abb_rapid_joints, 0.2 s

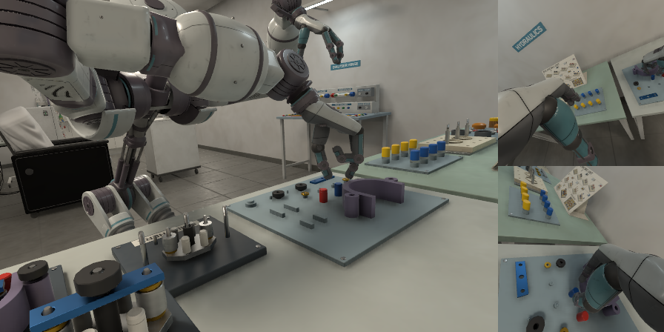R joints 137 39 -105 113 -114 57 -121, 738 -17 59, 0 0 -100, 90 43 0, 14, tips 21 34 153, 23 82 155, 8 54 93. L joints 123 79 -44 126 90 -102 44, 539 380 347, 0 0 -100, -100 0 0, 119, tips 22 14 152, 30 -130 154, 6 -130 154. Torso joints 334. Camera 940 -677 241, -55 80 -23, 83 55 -7
T_ROB_R: MoveAbsJ [137.3,39.4,-105.4,113.3,-114.4,56.6,-121.2], vmax, fine, tool0;
T_ROB_R: g_MoveTo 13.7;
T_ROB_R: Set_thumb [21.4,34.0,152.9];
T_ROB_R: Set_index [23.1,82.3,155.1];
T_ROB_R: Set_middle [8.4,54.0,92.8];
T_ROB_L: MoveAbsJ [123.1,78.6,-43.5,125.5,89.7,-101.7,44.0], vmax, fine, tool0;
T_ROB_L: g_MoveTo 119.0;
T_ROB_L: Set_thumb [21.5,13.6,151.9];
T_ROB_L: Set_index [29.9,-129.6,153.6];
T_ROB_L: Set_middle [5.8,-130.1,154.5];
Set_torso [334.1];

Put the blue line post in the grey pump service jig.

T_ROB_R: MoveAbsJ [135.6,39.4,-105.8,113.2,-116.5,55.9,-120.3], vmax, fine, tool0;
T_ROB_R: g_MoveTo 13.5;
T_ROB_R: Set_thumb [21.3,34.2,152.9];
T_ROB_R: Set_index [22.4,81.3,155.1];
T_ROB_R: Set_middle [8.6,54.1,92.7];
T_ROB_L: MoveAbsJ [123.1,78.5,-43.5,125.5,89.7,-101.8,44.0], vmax, fine, tool0;
